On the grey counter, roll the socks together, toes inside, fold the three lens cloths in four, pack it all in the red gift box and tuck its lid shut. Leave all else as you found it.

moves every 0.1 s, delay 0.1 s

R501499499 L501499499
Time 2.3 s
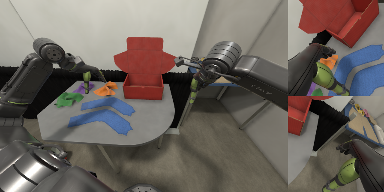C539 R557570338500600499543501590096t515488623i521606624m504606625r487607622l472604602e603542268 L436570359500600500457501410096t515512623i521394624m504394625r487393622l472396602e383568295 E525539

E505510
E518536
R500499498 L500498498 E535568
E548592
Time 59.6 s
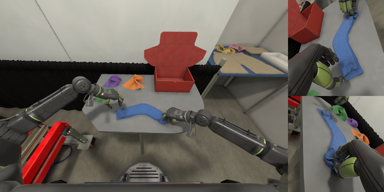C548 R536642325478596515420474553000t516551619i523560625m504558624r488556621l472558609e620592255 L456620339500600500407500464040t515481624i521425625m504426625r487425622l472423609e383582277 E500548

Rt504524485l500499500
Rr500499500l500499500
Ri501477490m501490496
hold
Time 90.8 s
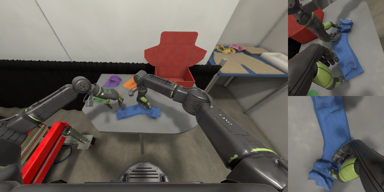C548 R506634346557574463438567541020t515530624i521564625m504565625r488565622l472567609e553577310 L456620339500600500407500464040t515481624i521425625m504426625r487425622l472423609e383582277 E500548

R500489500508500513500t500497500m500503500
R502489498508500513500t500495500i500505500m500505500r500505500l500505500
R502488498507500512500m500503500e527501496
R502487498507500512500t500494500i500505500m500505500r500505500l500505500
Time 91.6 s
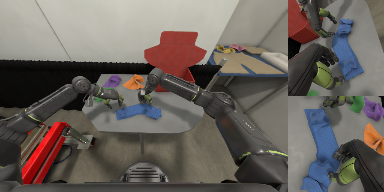C548 R505625347526595483420531552039t515520624i521574625m504574625r488574622l472576609e576580306 L456620339500600500407500464040t515481624i521425625m504426625r487425622l472423609e383582277 E500548

R501495499502500504500
hold
hold
hold
hold
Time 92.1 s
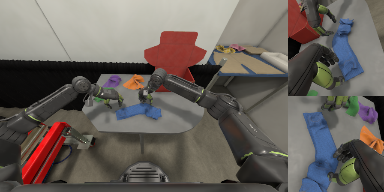C548 R505624347521597486419526553040t515519624i521574625m504574625r488575622l472577609e579580305 L456620339500600500407500464040t515481624i521425625m504426625r487425622l472423609e383582277 E500548

R506497496502500503500
R511494492504500506500t500499500i500501500m500501500r500501500l500501500
R517492489506500509500
R519491487508500511500t500498500i500502500m500502500r500502500l500502500
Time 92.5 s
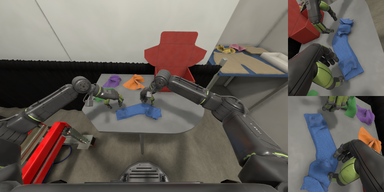C548 R508623345516598489418519554041t515519624i521575625m504575625r488575622l472577609e584581303 L456620339500600500407500464040t515481624i521425625m504426625r487425622l472423609e383582277 E500548

R520492485508500512500
R519494485508500513500t501498500i500502500m500502500r500502500l500502500
R517496486508500512500i500501500
R516498486508500512500t500498500i500501500
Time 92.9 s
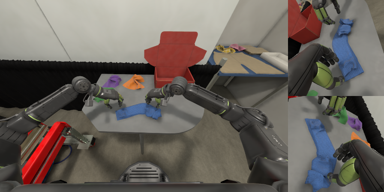C548 R515620339496600504417494555045t515517624i521577625m504577626r488577622l472579610e603585288 L456620339500600500407500464040t515481624i521425625m504426625r487425622l472423609e383582277 E500548

R515500486508500513500m500501500l500501500
R514503485509500514500i500501500r500501500l500501500
R514506484509500515500t500499500
R513508484509500516500t500499500i500501500m500501500r500502500l500501500
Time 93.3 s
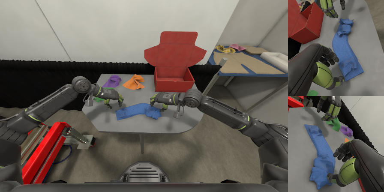C548 R521621333476596517420471552047t515516624i521578625m504578626r488578622l472580610e615587272 L456620339500600500407500464040t515481624i521425625m504426625r487425622l472423609e383582277 E500548

R511510485509500515500i500501500
R509512487508500512500t500499500i500501500m500501500l500501500
R506514492505500507500i500501500
R502517497502500504500
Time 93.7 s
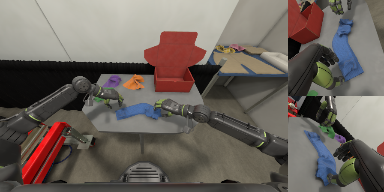C548 R524625329460588527427452548049t515515624i521579625m504579626r488580622l472581610e620587262 L456620339500600500407500464040t515481624i521425625m504426625r487425622l472423609e383582277 E500548

R499522499
R497526499
R495521501
R494512503
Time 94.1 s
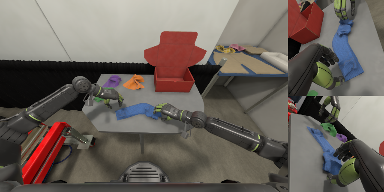C548 R523635329458587527428450548049t515515624i521579625m504579626r488580622l472581610e620589260 L456620339500600500407500464040t515481624i521425625m504426625r487425622l472423609e383582277 E500548

R496505502
R498501500
hold
hold
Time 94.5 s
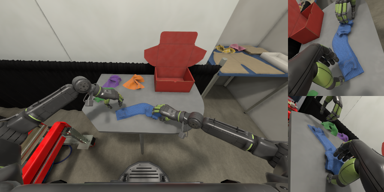C548 R522637330459587527428450548049t515515624i521579625m504579626r488580622l472581610e618592261 L456620339500600500407500464040t515481624i521425625m504426625r487425622l472423609e383582277 E500548

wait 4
R499499500
hold
hold
hold
R499498499
R498499500501500500500
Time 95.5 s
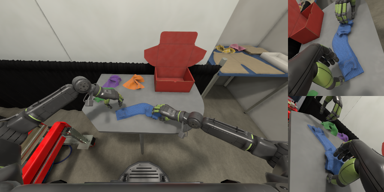C548 R521637330459587527428450548049t515515624i521579625m504579626r488580622l472581610e617592261 L456620339500600500407500464040t515481624i521425625m504426625r487425622l472423609e383582277 E500548

R496499502
R495499503
R495498503500499500500
R495498502
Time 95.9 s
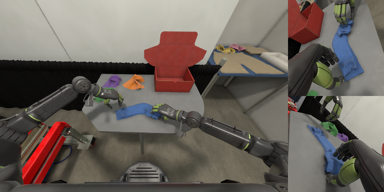C548 R520637331458587528428450548049t515515624i521579625m504579626r488580622l472581610e616594262 L456620339500600500407500464040t515481624i521425625m504426625r487425622l472423609e383582277 E500548

R496498502
R496498502
R497496503
R497495503
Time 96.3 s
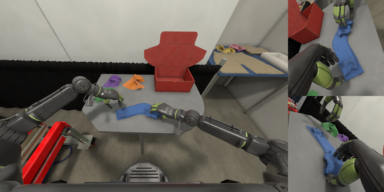C548 R518637333458587527427450547049t515515624i521579625m504579626r488580622l472581610e615594264 L456620339500600500407500464040t515481624i521425625m504426625r487425622l472423609e383582277 E500548

R498494503
R499494502
R499493501
R499493500
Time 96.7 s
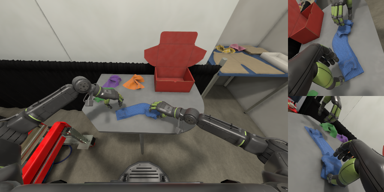C548 R517635334458587528427450547049t515515624i521579625m504579626r488580622l472581610e614594265 L456620339500600500407500464040t515481624i521425625m504426625r487425622l472423609e383582277 E500548

R499494500
R500496500
hold
hold
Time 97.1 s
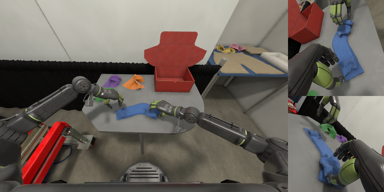C548 R517633335458587528427450547049t515515624i521579625m504579626r488580622l472581610e614594266 L456620339500600500407500464040t515481624i521425625m504426625r487425622l472423609e383582277 E500548

hold
R500497499
R499495500
R498494501
R497493502500501501500
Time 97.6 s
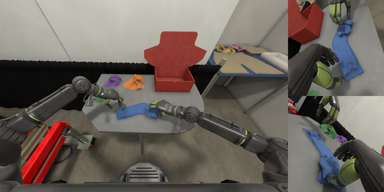C548 R517632335458587528427450547049t515515624i521579625m504579626r488580622l472581610e614594266 L456620339500600500407500464040t515481624i521425625m504426625r487425622l472423609e383582277 E500548

R497493503
R497495502500500500500
R496495503
R496495503
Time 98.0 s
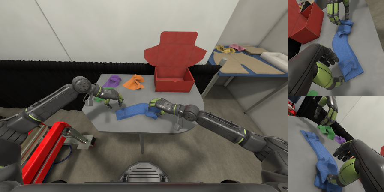C548 R515630336458586528428450548049t515515624i521579625m504579626r488580622l472581610e613595267 L456620339500600500407500464040t515481624i521425625m504426625r487425622l472423609e383582277 E500548

R496495504
R495496504
R495497504
R495498504
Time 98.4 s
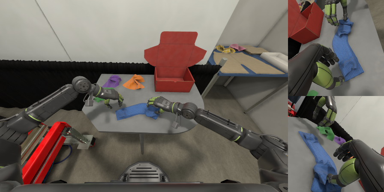C548 R513628338458586528428450548049t515515624i521579625m504579626r488580622l472581610e611596269 L456620339500600500407500464040t515481624i521425625m504426625r487425622l472423609e383582277 E500548

R495499503
R495499503
R495499504
R495500503
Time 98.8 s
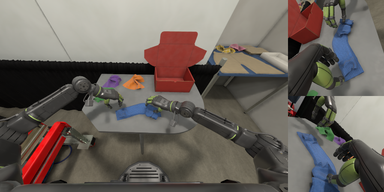C548 R511628340458586528428450548049t515515624i521579625m504579626r488580622l472581610e609597271 L456620339500600500407500464040t515481624i521425625m504426625r487425622l472423609e383582277 E500548

R496500502
R497499502
hold
R500499499
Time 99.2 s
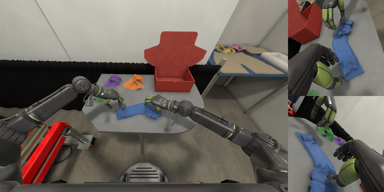C548 R509628342458586528428450548049t515515624i521579625m504579626r488580622l472581610e607598272 L456620339500600500407500464040t515481624i521425625m504426625r487425622l472423609e383582277 E500548

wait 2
R503493499498500497500
R505487498496500494500i500499500m500499500r500499500
R508486497494500491500
R512490494492500488500
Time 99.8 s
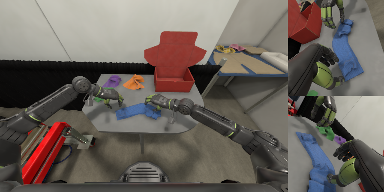C548 R510626341462589525426454549049t515515624i521579625m504579626r488580622l472581610e608596274 L456620339500600500407500464040t515481624i521425625m504426625r487425622l472423609e383582277 E500548

R516496492491500486500
R519502490491500486500
R518506490493500489500
R514509491495500492500
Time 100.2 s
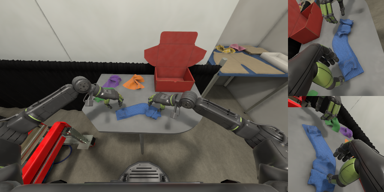C548 R518625338480597513419476553049t515515624i521578625m504578626r488579622l472581610e609590277 L456620339500600500407500464040t515481624i521425625m504426625r487425622l472423609e383582277 E500548

R508514494497500495500
R504518497
R501521498
R500522499
